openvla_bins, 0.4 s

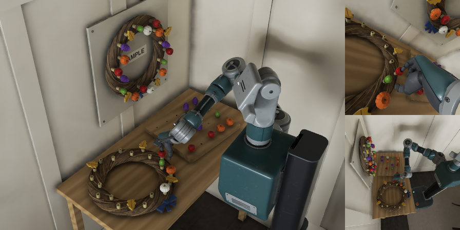R -29 156 1756, -2 77 64, -51 -56 66, 29, tips 15 16 125, 15 77 126, 6 44 74, -10 39 65, -22 39 59. Base. Camera 1317, 0 -78 -62

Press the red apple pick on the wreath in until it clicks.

128 135 134 128 128 128 79 128 128 128 128 128 128 128 128 128 128 129 129 128 128 128 128 128 128
